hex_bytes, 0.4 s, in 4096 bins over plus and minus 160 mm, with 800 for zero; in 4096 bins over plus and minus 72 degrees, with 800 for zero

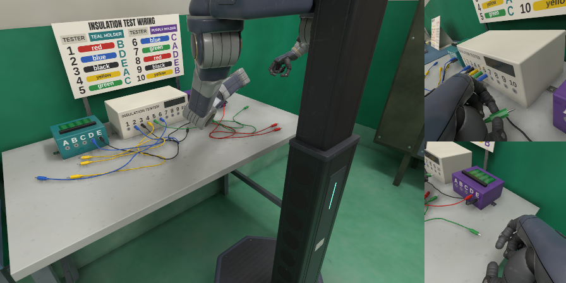R 318 368 1270, -22 91 -34, -84 0 54, 12, tips 18 28 106, 17 66 108, 6 43 74, -10 40 66, -21 39 59. L -69 452 1109, -32 88 34, 94 25 22, 1, tips 19 -33 108, 19 -54 110, 7 -45 63, -10 -43 56, -22 -42 51. Base. Camera 532, -2 50 87, 100 3 0

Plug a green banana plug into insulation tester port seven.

800800800800800800E1E8008008008008008008008008008008008008008008005703008E597E756683FFF800800800800800800800800800800800800800800800800800800
